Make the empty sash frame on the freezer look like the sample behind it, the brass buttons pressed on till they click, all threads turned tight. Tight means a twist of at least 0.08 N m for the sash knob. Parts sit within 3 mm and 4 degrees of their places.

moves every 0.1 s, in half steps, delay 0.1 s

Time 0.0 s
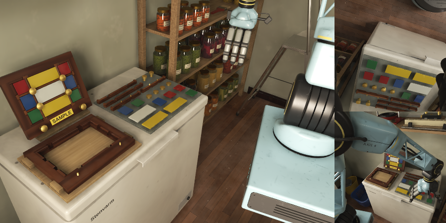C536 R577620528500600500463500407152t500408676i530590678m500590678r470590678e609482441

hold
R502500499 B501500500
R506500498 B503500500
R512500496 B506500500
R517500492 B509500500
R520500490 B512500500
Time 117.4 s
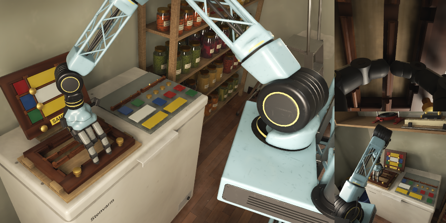C536 R430686453505600501579497438001t500486658i530594677m500510660r470595676e502533474

R500510500
R499510498
hold
R498504497
R498504497497500500500
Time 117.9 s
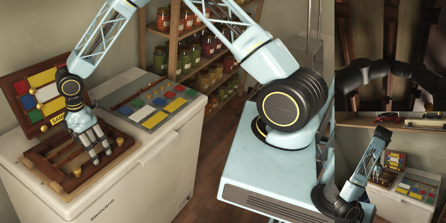C536 R430688453505600501579497439001t500486658i530594677m500510660r470595676e501534475

R496508498493500498500
R498512501490502493500
R500514503487502490500
R500514503486500488500
R498512504486500488500
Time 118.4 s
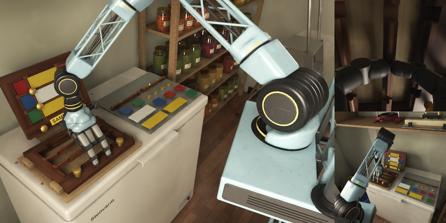C536 R429690452512599492578486439001t500486658i530594676m500510661r470595676e501542481

R498512501486500488500
R498512501489500488500
hold
hold
hold
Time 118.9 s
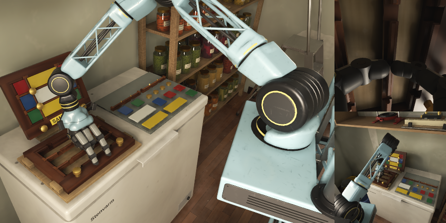C536 R429692453519597485576475440001t500487657i530594676m500511661r470595676e500549485

Rt500503498m500494497
R500500500t500501500m500499500
R500498500t500499500m500501500
R501494502
R503478508t500498500m500502500
R506462518t500497500i500507497m500504500r500507497
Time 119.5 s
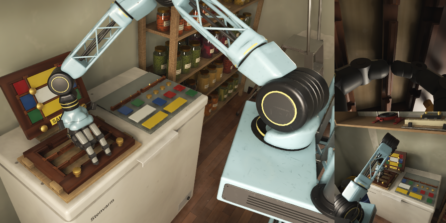C536 R429689453519597485577476440003t500485657i530594676m500512661r470595676e501548485

R514452549t500495500i500517491m500505499r500518490
R525452584t500497500i500517491r500520488
R534460612i500516489r500518488e562484546
R540472623i500513490r500513491
R540482630i500511491r500509493
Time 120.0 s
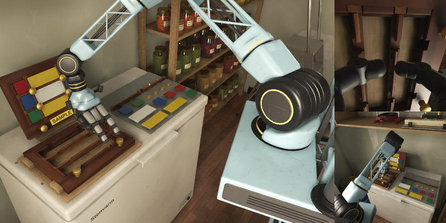C536 R436680474519597485577476440011t500482657i530616664m500516660r470619661e514542493

R540488630i500508493
R540494630t500500501
R540498630r500501499
R540502630r500501499
R540504630i500501500
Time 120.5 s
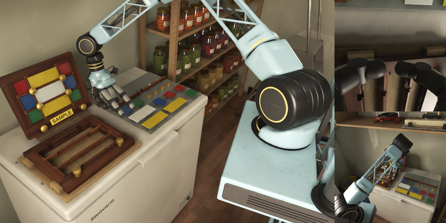C536 R446678507519597484577475441011t500482658i530624657m500516660r470624658e526545503

R540508630e538534537
R539514628e535540536
R537522620e527544532
R533528608503498500500e518544527
R525534576
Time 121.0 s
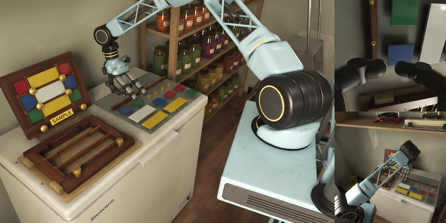C536 R455682538519597484577475441011t500482658i530625657m500516660r470625657e534556512

R515536546
R504524519
hold
hold
hold
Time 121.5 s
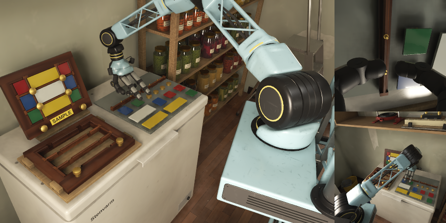C536 R457687544519597485577476441011t500482658i530625657m500516660r470625657e534560514

hold
R500510500
R500520500
R500532500
R499532498
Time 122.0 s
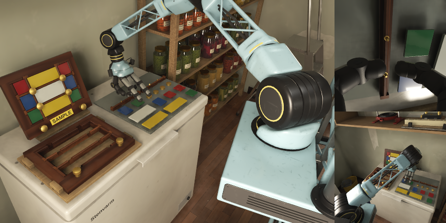C536 R457691544519597485577476441011t500482658i530625657m500516660r470625657e534562514

R499528498
R499520498
hold
hold
hold
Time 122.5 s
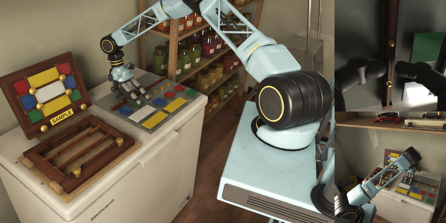C536 R457695544519597485577476441011t500482658i530625657m500516660r470625657e533565515

hold
Rt500502500m500498500
R500500500t500505500m500495500
R500500500501500502500
Rt500504500m500495500
Rt500504500m500495500
R500500500501500502500t500504500m500495500
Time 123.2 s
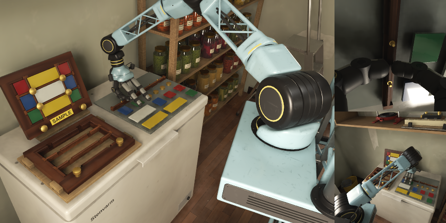C536 R457695544519597486577477441001t500487658i530625657m500511661r470625657e533565515

R500500500t500500499m500497498
R502498499t500502497i500497502m500493495r500495504
Rt500504496i500493506m500490493r500493506
R500494500501500502500i500493506r500493506
R500490500t500507496i500492506r500492506
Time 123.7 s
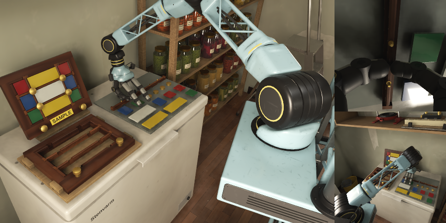C536 R457694544517598487578478441001t500486658i530618663m500510660r470618663e534563515

R500486500i500492506r500492506
R500482500i500492506r500492506
R500478500i500492505r500492505
R500482500i500492505r500492505
Ri500494504r500493504
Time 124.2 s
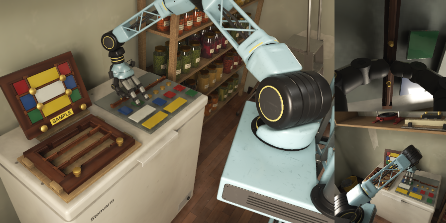C536 R457690544517598487578479441001t500486658i530606671m500510660r470606671e535560514

Ri500493504r500493504
hold
Ri500498501r500495502
R498488494i500498501
R495470486501502502500r500497501
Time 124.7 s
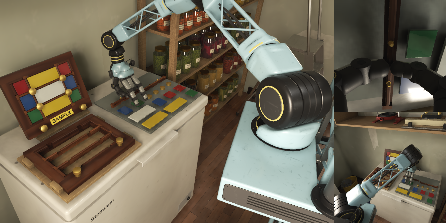C536 R457690544517598487578478441001t500486658i530601674m500510660r470598675e535560514

R484454465501508502500r500497501
R471448434503518500500
R457454407502534499500
R450464387502550499500e475446464
R447474380503560500500e471450462
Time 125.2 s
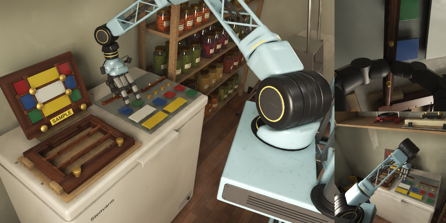C536 R448678523513598485558481421001t500486658i530599675m500510660r470595676e532547507

R445482376503564500500
R446486375502564499500
R445490374502564499500
R445494376502564499500
R443496375500564497500
